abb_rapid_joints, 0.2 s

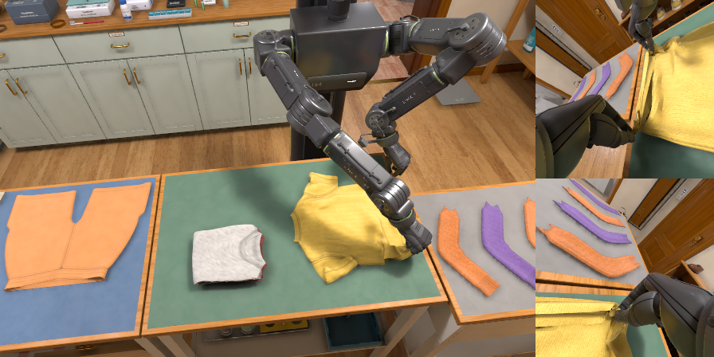R joints 90 -10 -126 37 131 -34 -17, 649 112 836, 0 0 -100, 63 78 0, 0, tips 12 33 105, 14 45 106, 6 38 53, -9 36 47, -18 35 43. L joints 121 13 -142 132 65 -71 158, 407 132 846, 0 -1 -100, -78 -63 1, 0, tips 12 -33 105, 14 -45 106, 5 -38 53, -9 -36 47, -18 -35 43. Torso joints 657. Base. Camera 1080 -286 1695, -64 3 -77, 9 99 -4
T_ROB_R: MoveAbsJ [90.3,-9.8,-125.5,36.8,130.8,-33.8,-17.0], vmax, fine, tool0;
T_ROB_R: g_MoveTo 0.0;
T_ROB_R: Set_thumb [12.1,33.0,105.4];
T_ROB_R: Set_index [13.7,44.5,105.8];
T_ROB_R: Set_middle [5.5,38.0,52.9];
T_ROB_R: Set_ring [-8.5,35.9,46.8];
T_ROB_R: Set_little [-18.1,34.6,42.9];
T_ROB_L: MoveAbsJ [121.0,13.3,-141.9,132.0,65.4,-71.1,157.7], vmax, fine, tool0;
T_ROB_L: g_MoveTo 0.0;
T_ROB_L: Set_thumb [12.4,-33.4,105.3];
T_ROB_L: Set_index [13.8,-45.0,106.0];
T_ROB_L: Set_middle [5.4,-38.0,52.6];
T_ROB_L: Set_ring [-8.5,-36.3,47.1];
T_ROB_L: Set_little [-18.5,-35.4,42.7];
Set_torso [656.9];
Set_base [0.0,0.0,0.0];

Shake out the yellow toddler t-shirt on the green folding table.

T_ROB_R: MoveAbsJ [85.8,-14.6,-123.0,27.4,126.5,-35.8,-15.0], vmax, fine, tool0;
T_ROB_R: Set_thumb [14.6,55.7,95.9];
T_ROB_R: Set_index [18.0,23.4,95.8];
T_ROB_R: Set_middle [5.5,37.2,53.5];
T_ROB_R: Set_ring [-9.0,35.4,47.2];
T_ROB_R: Set_little [-17.6,34.2,43.3];
T_ROB_L: MoveAbsJ [119.2,14.7,-144.7,131.6,61.8,-70.4,158.5], vmax, fine, tool0;
T_ROB_L: Set_thumb [15.0,-55.1,96.2];
T_ROB_L: Set_index [17.7,-23.4,96.5];
T_ROB_L: Set_middle [5.4,-37.5,52.8];
T_ROB_L: Set_ring [-9.0,-35.8,46.6];
T_ROB_L: Set_little [-18.2,-35.4,42.6];
Set_base [0.0,-0.1,0.0];
